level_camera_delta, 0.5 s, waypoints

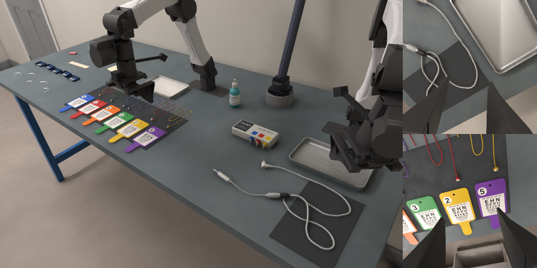R -225 466 863, -3 100 -6, 73 -2 -68, 75. L 294 456 510, -10 98 16, 99 9 7, 55. Camera 1387, -4 59 80, 100 7 0

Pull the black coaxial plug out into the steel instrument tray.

L446532502513437501492
